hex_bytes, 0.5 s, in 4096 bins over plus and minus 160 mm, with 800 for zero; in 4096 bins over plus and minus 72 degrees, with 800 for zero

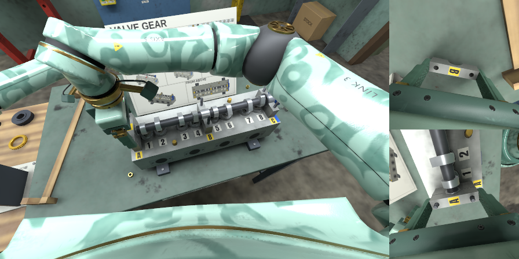R -168 352 202, -1 100 1, 28 1 -96, 89. L -348 499 388, 0 100 0, -80 0 60, 89. Base. Head -3 61. Camera 520, 0 87 49, 100 0 0

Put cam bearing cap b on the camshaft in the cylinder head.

7FC7FF7727F980280012280480071C800800800479800800800800800
